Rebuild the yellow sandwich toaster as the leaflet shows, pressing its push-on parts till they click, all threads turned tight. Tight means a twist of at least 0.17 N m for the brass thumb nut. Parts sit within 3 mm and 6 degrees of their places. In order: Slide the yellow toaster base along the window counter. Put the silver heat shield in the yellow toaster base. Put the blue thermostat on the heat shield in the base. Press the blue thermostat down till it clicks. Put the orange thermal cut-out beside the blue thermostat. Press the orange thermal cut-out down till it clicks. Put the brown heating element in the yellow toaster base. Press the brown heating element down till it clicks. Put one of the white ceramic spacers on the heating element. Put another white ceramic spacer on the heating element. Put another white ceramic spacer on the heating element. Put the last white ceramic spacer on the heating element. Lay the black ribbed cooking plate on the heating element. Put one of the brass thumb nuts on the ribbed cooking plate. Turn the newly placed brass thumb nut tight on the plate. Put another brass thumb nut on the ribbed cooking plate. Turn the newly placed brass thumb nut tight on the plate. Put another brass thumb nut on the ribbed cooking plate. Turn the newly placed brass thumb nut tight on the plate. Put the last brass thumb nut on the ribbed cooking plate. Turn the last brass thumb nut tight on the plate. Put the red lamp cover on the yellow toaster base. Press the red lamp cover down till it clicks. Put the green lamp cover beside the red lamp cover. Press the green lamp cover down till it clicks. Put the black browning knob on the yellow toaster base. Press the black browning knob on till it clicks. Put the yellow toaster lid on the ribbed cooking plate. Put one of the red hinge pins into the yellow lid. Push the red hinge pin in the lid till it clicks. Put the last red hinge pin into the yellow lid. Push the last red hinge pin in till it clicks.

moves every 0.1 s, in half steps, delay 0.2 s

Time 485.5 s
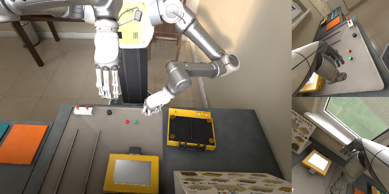C550 R477598350500600500497500400104t509490633i525612635m507613635r489613631e391553383 L506679377501600500597499524026t515470634i525429635m507429635r489457571e600648428

L398538507500504500500e414552467
L412552505498504500500
L441558505
L471552504
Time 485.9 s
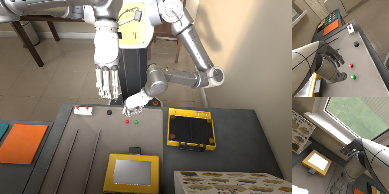C550 R477598350500600500497500400104t509490633i525612635m507613635r489613631e391553383 L483683378501600501598499522026t515470634i525429635m507429635r489457571e581659417

L491532503500500502500
hold
L500500502
L500500502
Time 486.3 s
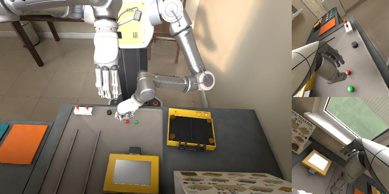C550 R477598350500600500497500400104t509490633i525612635m507613635r489613631e391553383 L474694378501600500598499520026t515470634i525429635m507429635r489457571e574665419

hold
hold
hold
L502500500
hold
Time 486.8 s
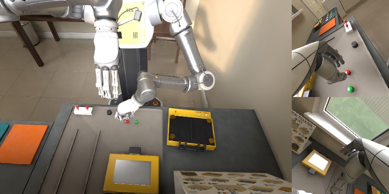C550 R477598350500600500497500400104t509490633i525612635m507613635r489613631e391553383 L474694378500600500598500520026t515470634i525429635m507429635r489457571e574665419

hold
hold
L500518502
L500536502
L497542504
